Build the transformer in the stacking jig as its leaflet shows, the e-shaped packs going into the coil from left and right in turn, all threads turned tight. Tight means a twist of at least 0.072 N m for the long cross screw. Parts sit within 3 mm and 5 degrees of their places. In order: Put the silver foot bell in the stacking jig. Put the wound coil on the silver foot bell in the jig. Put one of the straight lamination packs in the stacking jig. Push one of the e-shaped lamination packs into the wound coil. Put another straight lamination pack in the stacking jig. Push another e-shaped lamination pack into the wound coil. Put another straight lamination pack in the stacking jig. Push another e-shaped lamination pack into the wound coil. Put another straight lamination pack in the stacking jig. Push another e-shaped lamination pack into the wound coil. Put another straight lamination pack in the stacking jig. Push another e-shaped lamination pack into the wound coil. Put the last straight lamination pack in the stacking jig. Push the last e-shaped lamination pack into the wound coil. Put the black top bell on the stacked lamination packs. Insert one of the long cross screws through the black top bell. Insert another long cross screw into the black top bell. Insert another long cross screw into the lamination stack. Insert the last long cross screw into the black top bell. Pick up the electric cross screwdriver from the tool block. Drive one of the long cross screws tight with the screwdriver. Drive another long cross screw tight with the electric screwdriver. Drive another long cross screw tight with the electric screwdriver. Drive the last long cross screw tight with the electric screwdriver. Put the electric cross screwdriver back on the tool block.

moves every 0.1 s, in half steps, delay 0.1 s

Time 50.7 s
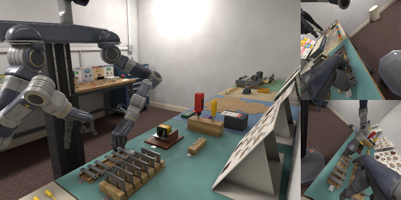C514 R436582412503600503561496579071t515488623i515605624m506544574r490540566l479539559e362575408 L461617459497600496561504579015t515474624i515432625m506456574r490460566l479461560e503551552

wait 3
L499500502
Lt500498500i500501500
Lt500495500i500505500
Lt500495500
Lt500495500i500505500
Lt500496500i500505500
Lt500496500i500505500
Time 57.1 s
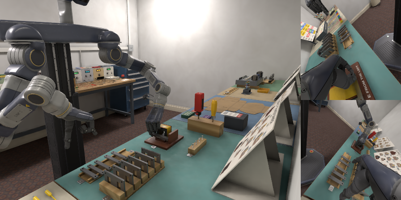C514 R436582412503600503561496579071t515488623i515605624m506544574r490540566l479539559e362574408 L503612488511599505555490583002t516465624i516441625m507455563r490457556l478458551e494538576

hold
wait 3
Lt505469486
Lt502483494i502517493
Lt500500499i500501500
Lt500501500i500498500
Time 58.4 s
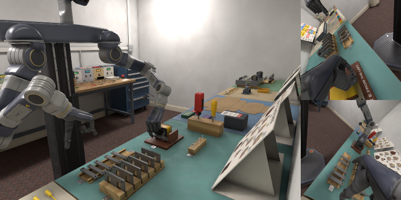C514 R436582412503600503561496579071t515488623i515605624m506544574r490540566l479539559e362574408 L503612487511599505555490583014t516473624i516433626m507455566r490459558l478459553e495538576

Li499499500m500500506l501502505
Lm500501505r500501505l500501504
L495490504m500501505r500501505l501501504
L489474504r500500504
L486450505500504500500r500500502
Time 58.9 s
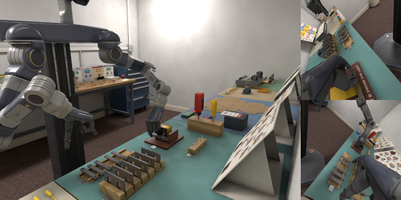C514 R437582412503600503561496579071t515488623i515605624m506544574r490540566l479539559e362574408 L502610488511599505555490583015t515475625i515432626m507457573r490460565l479461559e494536577

L486428502502510501500m499499501l500500501
L483422489500510500500e522460494
L472430471500508500500
L469448461
L473470464500502500500
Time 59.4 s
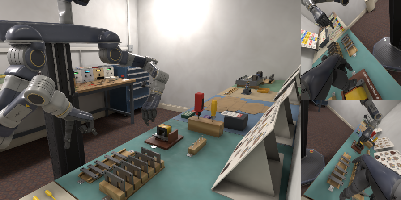C514 R436582412503600503561496579071t515488623i515605624m506544574r490540566l479539559e362574408 L497592483511599504561490578015t515475625i515432626m506456574r490460566l478461560e500528575

L480486477
hold
L497498500
hold
hold
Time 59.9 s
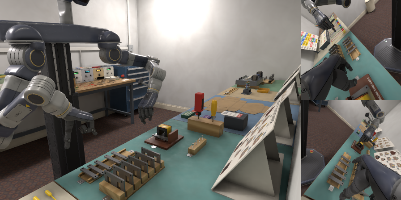C514 R436582412503600503561496579071t515488623i515605624m506544574r490540566l479539559e362574408 L495590480511599504561490578015t515475625i515432626m506456574r490460566l478461560e502528572

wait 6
Lt500494500i504494500m500505500r500505499l502503500
Lt501479496i504491500m500501505
Lt502476494i504490500m500497508r500505499l502503500
Lt503477493i503489500m499497508r501503501l502502502
Li502490499m499496508
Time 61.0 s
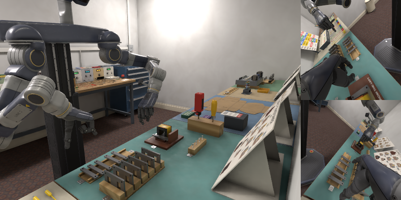C514 R436582412503600503561496579071t515488623i515605624m506544574r490540566l479539559e362574408 L495590480511599504561490578000t517454621i520422626m506456580r490465566l480465560e502528572

Li501493500m500496508l501501502
Lm500495508
Li500499500m500495508
Lm500494508
Lm500493507
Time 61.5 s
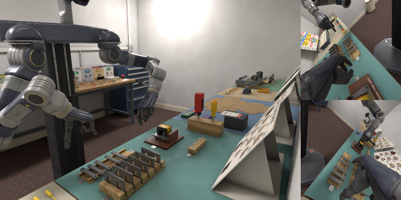C514 R436582412503600503561496579071t515488623i515605624m506544574r490540566l479539559e362574408 L495590480511599504561490578000t518444617i521413625m505450593r491467567l480466562e502528572

Lm500493507
Lm500492507
Lm499492506
Lm499491506
Lm500491505
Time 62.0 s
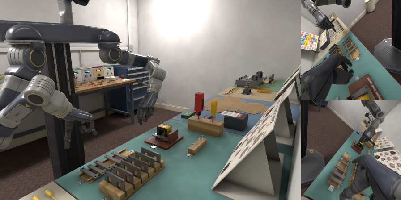C514 R436582412503600503561496579071t515488623i515605624m506544574r490540566l479539559e362574408 L495590480511599504561490578004t518444617i521413625m505437605r491467567l480466562e502528572

L500500487498500503500m500493505
L505500468491500508500m500495504
L509498446486500515500m500497504
L512498426480500520500m500497504e516542454
L513500411474502523500m500497503e516550444
